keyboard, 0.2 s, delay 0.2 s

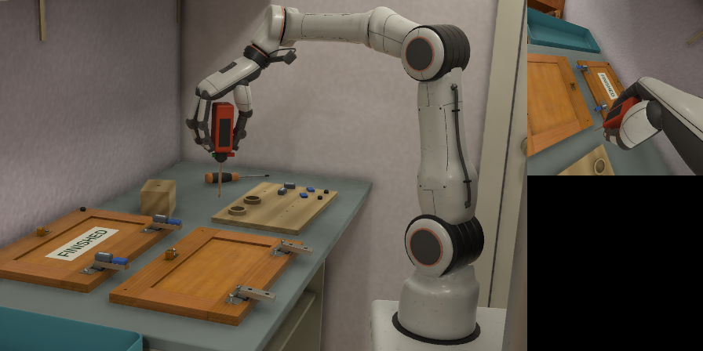R -83 374 1640, -2 100 2, -95 -1 -31, 36, tips 22 38 177, 30 94 179, 6 95 178, -17 87 173, -40 90 155. Camera 1391, 1 26 96, 100 -3 0

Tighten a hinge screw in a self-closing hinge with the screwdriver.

> d35 s32 q5 x15
